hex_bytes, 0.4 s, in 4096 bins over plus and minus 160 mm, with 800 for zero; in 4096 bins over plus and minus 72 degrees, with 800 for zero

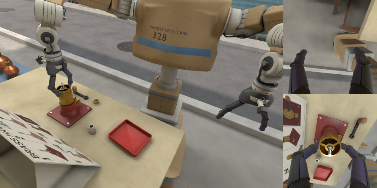R -315 428 559, 0 100 0, 30 0 95, 51, tips 0 -34 146, 0 34 146. L 392 412 396, 0 100 0, -94 0 33, 126, tips 0 75 146, 0 -74 147. Base. Camera 1368, 4 61 79, 100 -6 0

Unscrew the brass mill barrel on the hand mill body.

7F87F87FA7FE8072B4B6D800800800800800800800800800800800800000800800800800800800800800800
